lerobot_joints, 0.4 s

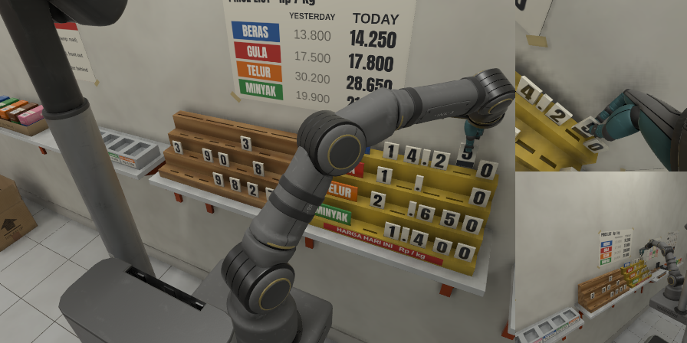R joints 25 29 -17 65 37 55 -46, 557 -269 1108, 7 0 -100, 100 -7 7, 0, tips 12 30 105, 14 43 106, 6 36 60. Torso joints 542. Base. Camera -283 -259 1585, 67 46 -57, 51 -86 -9
{"j1.pos": 25.4, "j2.pos": 29.5, "j3.pos": -16.5, "j4.pos": 65.3, "j5.pos": 36.6, "j6.pos": 55.1, "j7.pos": -46.2, "grip.pos": 0, "thumb_x.pos": 12.4, "thumb_y.pos": 29.6, "thumb_z.pos": 105.1, "index_x.pos": 14.0, "index_y.pos": 43.5, "index_z.pos": 105.5, "middle_x.pos": 5.5, "middle_y.pos": 36.5, "middle_z.pos": 60.0, "t1.pos": 541.8, "forward.pos": 0.0, "left.pos": 0.0, "turn_left.pos": 0.0}

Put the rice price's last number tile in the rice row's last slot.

{"j1.pos": 24.2, "j2.pos": 31.4, "j3.pos": -17.8, "j4.pos": 63.2, "j5.pos": 34.6, "j6.pos": 56.1, "j7.pos": -42.3, "grip.pos": 0, "thumb_x.pos": 12.8, "thumb_y.pos": 33.2, "thumb_z.pos": 104.0, "index_x.pos": 13.8, "index_y.pos": 43.6, "index_z.pos": 105.0, "middle_x.pos": 5.5, "middle_y.pos": 36.5, "middle_z.pos": 59.9, "t1.pos": 541.8, "forward.pos": 0.0, "left.pos": -0.1, "turn_left.pos": 0.0}
